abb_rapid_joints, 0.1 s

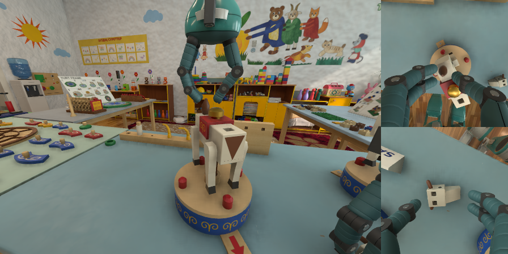R joints 112 60 -100 128 83 -67 -34, 372 -125 56, 0 0 -100, -59 81 0, 74, tips 0 -46 146, 12 45 147, -12 45 147. L joints 121 63 -83 115 -76 86 -2, 441 122 211, 1 3 -100, 19 -98 -2, 22, tips 0 20 145, 12 -19 146, -12 -19 146. Torso joints 412. Base. Head 25 19. Camera 184 39 237, 86 40 -33, 42 -91 0
T_ROB_R: MoveAbsJ [111.8,60.0,-99.8,128.1,83.2,-66.5,-33.8], vmax, fine, tool0;
T_ROB_R: g_MoveTo 74.0;
T_ROB_R: Set_thumb [0.0,-46.3,145.7];
T_ROB_R: Set_index [11.5,44.8,146.6];
T_ROB_R: Set_middle [-11.5,44.8,146.6];
T_ROB_L: MoveAbsJ [121.1,63.3,-82.7,114.6,-75.8,85.6,-2.2], vmax, fine, tool0;
T_ROB_L: g_MoveTo 21.6;
T_ROB_L: Set_thumb [0.0,19.9,145.3];
T_ROB_L: Set_index [11.5,-18.9,146.4];
T_ROB_L: Set_middle [-11.5,-18.9,146.3];
Set_torso [412.0];
Set_base [0.0,0.0,0.0];
Set_head [25.0,19.3];

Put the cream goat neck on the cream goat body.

T_ROB_R: MoveAbsJ [111.8,59.9,-99.8,128.1,83.2,-66.5,-33.8], vmax, fine, tool0;
T_ROB_R: g_MoveTo 74.2;
T_ROB_R: Set_thumb [0.0,-46.8,145.7];
T_ROB_R: Set_index [11.5,45.6,146.6];
T_ROB_R: Set_middle [-11.5,45.6,146.6];
T_ROB_L: MoveAbsJ [122.1,64.5,-82.1,113.5,-74.2,87.6,-2.2], vmax, fine, tool0;
T_ROB_L: g_MoveTo 28.8;
T_ROB_L: Set_thumb [0.0,23.9,145.3];
T_ROB_L: Set_index [11.5,-22.9,146.4];
T_ROB_L: Set_middle [-11.5,-22.9,146.3];
Set_base [0.0,-0.1,0.0];
